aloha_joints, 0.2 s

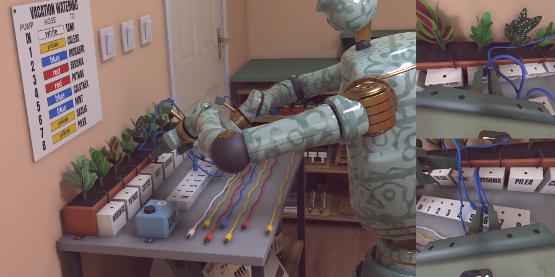R joints 82 39 -80 122 50 -82 -91, 584 -78 76, 73 29 -62, 37 -93 0, 12. L joints 91 26 -83 96 49 -71 -96, 693 39 107, 78 -25 -57, -30 -95 1, 12. Torso joints 193. Base. Camera 106 1557 632, 26 -92 -29, -96 -26 -6
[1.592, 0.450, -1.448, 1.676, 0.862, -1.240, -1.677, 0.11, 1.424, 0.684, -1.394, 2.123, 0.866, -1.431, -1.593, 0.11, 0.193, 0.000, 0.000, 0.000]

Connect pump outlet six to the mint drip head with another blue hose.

[1.584, 0.424, -1.454, 1.603, 0.833, -1.181, -1.713, 0.00, 1.417, 0.665, -1.399, 2.065, 0.838, -1.380, -1.626, 0.00, 0.193, 0.000, 0.000, 0.000]
